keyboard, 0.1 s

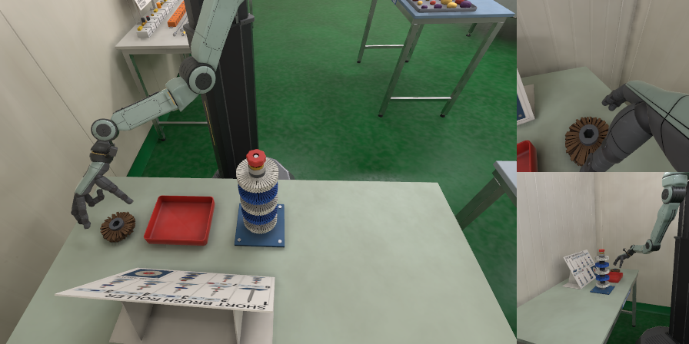R -519 705 461, 31 87 -39, -79 0 -61, 115, tips 19 -13 148, 31 125 149, 8 126 150, -13 48 80. Base. Camera 783, -3 75 66, 100 4 0

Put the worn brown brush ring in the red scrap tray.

> d4 f10 s5
